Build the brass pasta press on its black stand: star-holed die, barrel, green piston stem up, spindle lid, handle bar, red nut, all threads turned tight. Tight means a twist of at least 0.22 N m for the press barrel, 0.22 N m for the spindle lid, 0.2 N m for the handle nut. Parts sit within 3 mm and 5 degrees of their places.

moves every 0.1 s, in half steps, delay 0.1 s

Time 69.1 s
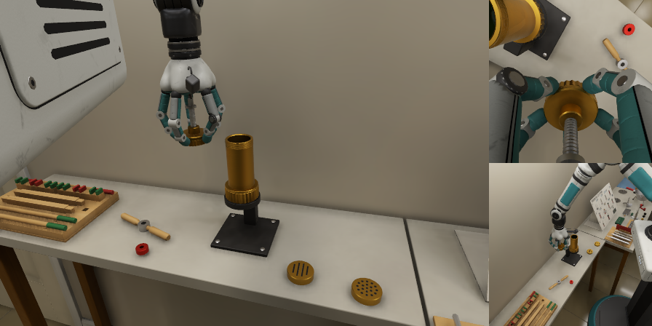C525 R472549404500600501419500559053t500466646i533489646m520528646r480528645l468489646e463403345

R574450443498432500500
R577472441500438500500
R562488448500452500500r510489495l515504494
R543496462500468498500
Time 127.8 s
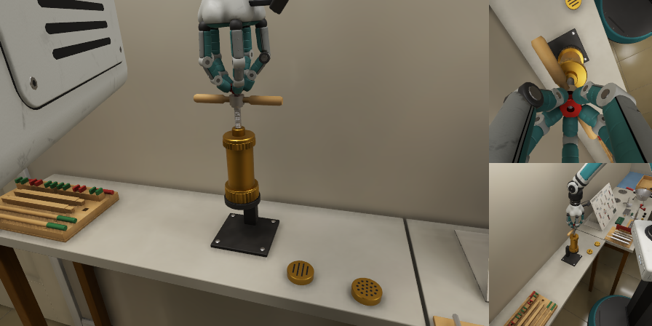C525 R493523387500600500401500516019t500482647i517494647m510514646r490513646l484495646e470385322

R499498496500604502500
R499498496500604500500
R497498497500604500500t500514492l519502490
R497498497500604500500
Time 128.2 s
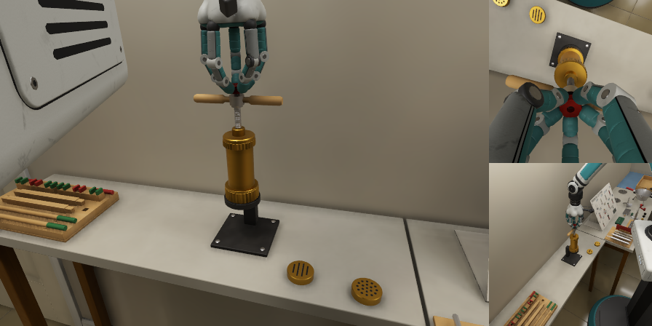C525 R494523387500600500451500587019t500482647i517494647m510514646r490513646l484495646e470385322

R497498497500604500500
R497498497500604500500
R497498497500604502500
R498498498500604502500
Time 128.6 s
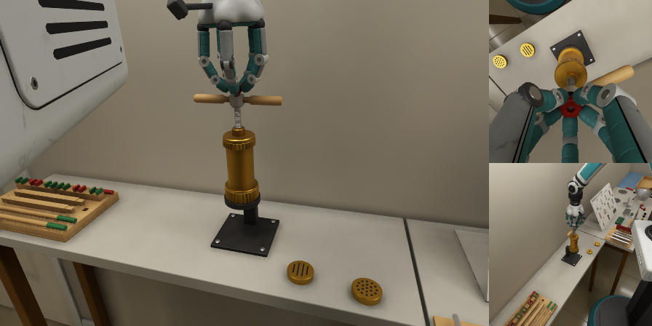C525 R494523387501600500528500596019t500483647i517495646m510515646r490513646l484494647e470385322

R498498498500604500500
R498498498500604500500
R498498498500604500500
R498498498502604500500
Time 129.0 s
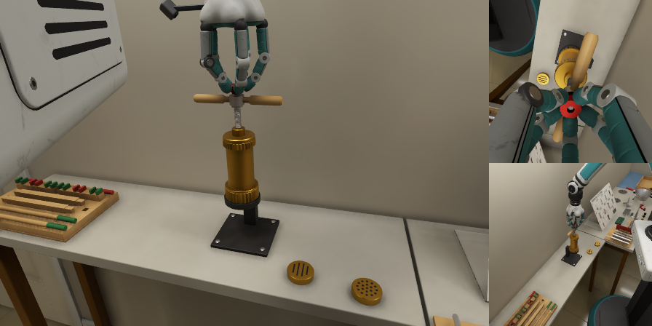C525 R494523387500600500583500556019t500483647i517495646m510515646r490514646l484494647e470386322

R498498498502604500500i483506490m492484490l519504489
R498498498500604500500
R500498498500604500500
R500498498500604500500
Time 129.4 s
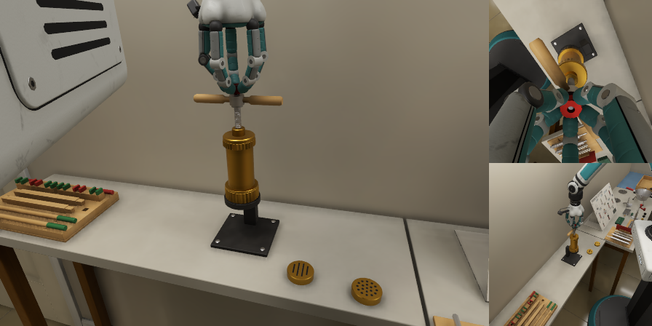C525 R493523387500600500598500479019t500483647i517495646m510515646r490514646l484495647e470386322

R500498498500604500500
R500498498500604500500
R500498498502604500500
R500498498500604498500
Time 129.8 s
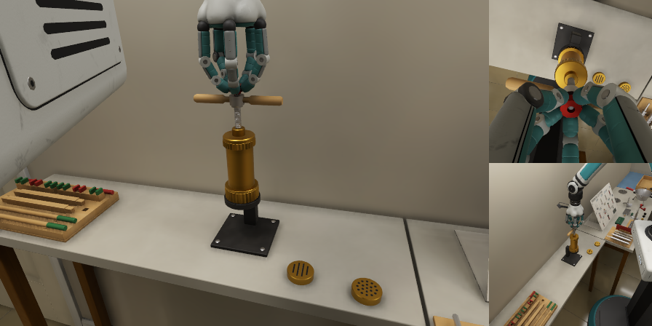C525 R493523387500600500545500411019t500483647i517495647m510515646r490514646l484495647e470386322

R500498498500588500500
R500498498500546500500
hold
hold
